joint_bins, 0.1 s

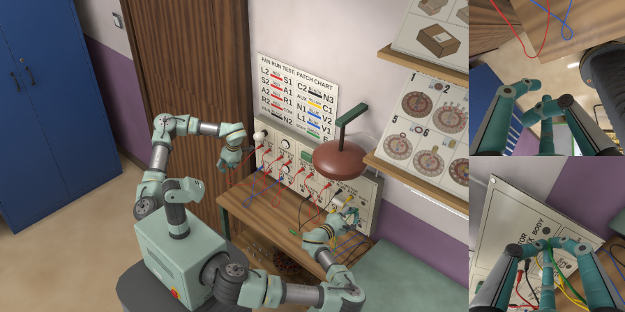R joints 69 47 -87 115 8 -80 -64, 663 -220 225, 100 0 -8, -8 0 -100, 6, tips 0 -7 145, 12 8 146, -9 8 146. L joints 119 43 -119 99 -116 112 -70, 497 319 228, -2 26 -97, 11 -96 -26, 28, tips 0 -28 102, 17 -9 146, -16 -10 146. Torso joints 349. Base. Camera -454 -900 1551, 49 60 -63, 74 -67 -7

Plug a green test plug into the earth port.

126 127 128 125 119 130 132 8 128 128 128 128 128 128 128 128 128 128 128 128 128 128 128 128 50 128 128 128 128 128 128 128 128 128 128 128 128 128
